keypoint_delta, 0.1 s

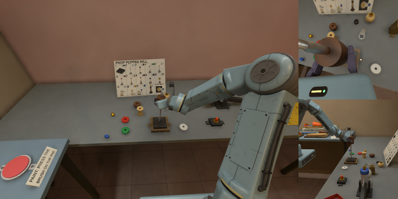R 93 528 593, -29 58 76, 93 -2 37, 54. Camera 738, 0 66 75, 100 0 0

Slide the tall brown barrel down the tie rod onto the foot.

R499549500509501503492501496
